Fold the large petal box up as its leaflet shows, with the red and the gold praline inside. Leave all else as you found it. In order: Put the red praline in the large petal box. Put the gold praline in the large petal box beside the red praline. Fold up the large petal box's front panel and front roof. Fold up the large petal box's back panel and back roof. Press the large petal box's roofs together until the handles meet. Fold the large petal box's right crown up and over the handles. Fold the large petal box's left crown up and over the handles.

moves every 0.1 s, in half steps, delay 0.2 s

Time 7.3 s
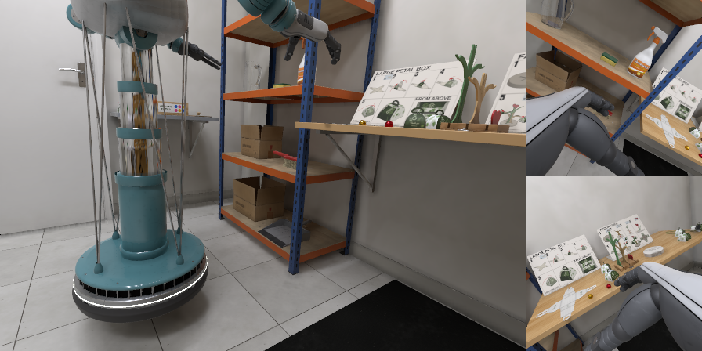C512 R530458429517548586598499481096t515488623i521606624m504606625e445391379 L443440545578540452456481412096t515512623i521394624m504394625e324412530

hold
Rm500498500
Ri498500500m500481499
Ri496500500m500456485
Ri495500500m501444462
Ri496500500m502457456
Rm502480467
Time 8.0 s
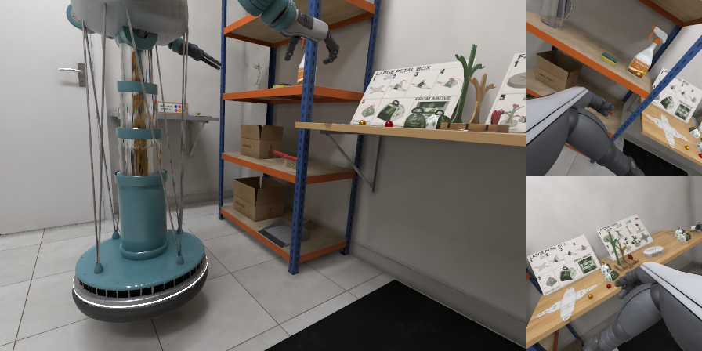C512 R530458429517548586598499481081t515488623i518606624m504564611e445391379 L443440545578540452456481412096t515512623i521394624m504394625e324412530

hold
Rm501498493
Rm500500495
Lm500502500
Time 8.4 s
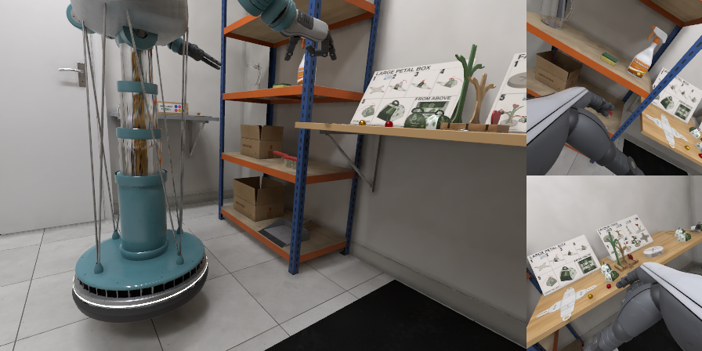C512 R530458429517548586598499481071t515488623i516605624m506543578e445391379 L443440545578540452456481412096t515512623i521394624m504394625e324412530

Li498500500m500519499
Li496500500m500544485
Li495500500m501556462
Li496500500m502543456
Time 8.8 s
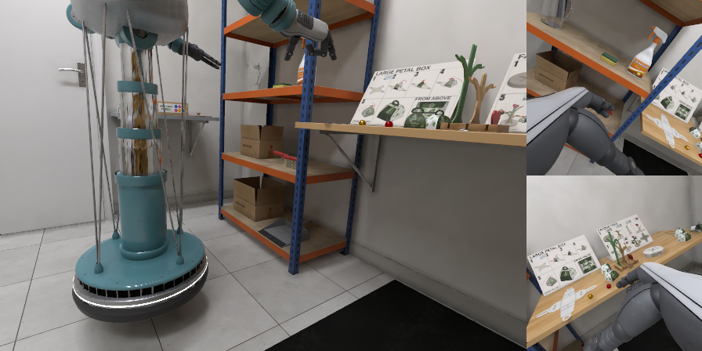C512 R530458429517548586598499481072t515488623i516605624m506544574e445391379 L443440545578540452456481412093t515512623i519394624m504414623e324412530

Lm502520467
hold
Lm501502493
Lm500500495
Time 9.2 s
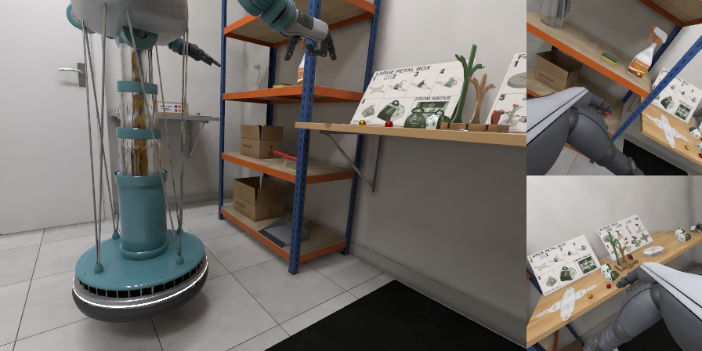C512 R530458429517548586598499481072t515488623i516605624m506544574e445391379 L443440545578540452456481412072t515512623i516395624m506456579e324412530

B502498500
B505491499
B511482498
B516474497
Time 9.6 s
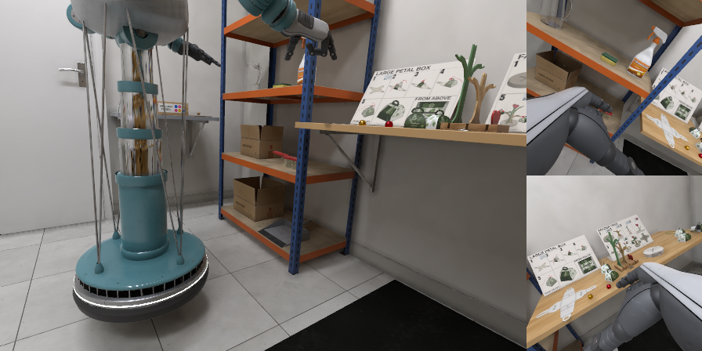C512 R531457428518548586598498481072t515488623i516605624m506544574e447391378 L444440544578540452456481412072t515512623i516395624m506456574e326412529

B521466496
B525459495
B528453495
B531449495
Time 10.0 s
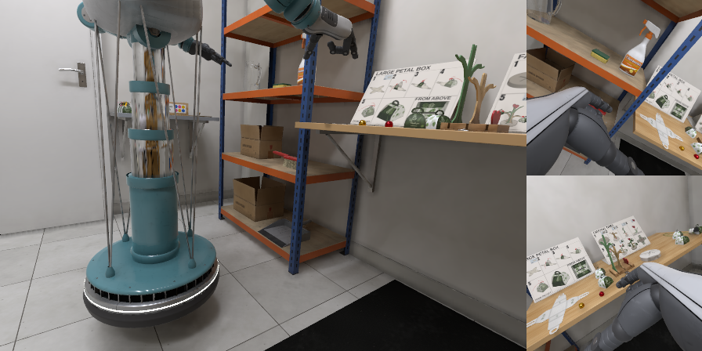C512 R549457419519548586598498479072t515488623i516605624m506544574e461391371 L464440536577540451454481413072t515512623i516395624m506456574e342412524

B533446494
B534445493
B534444494
B533445494
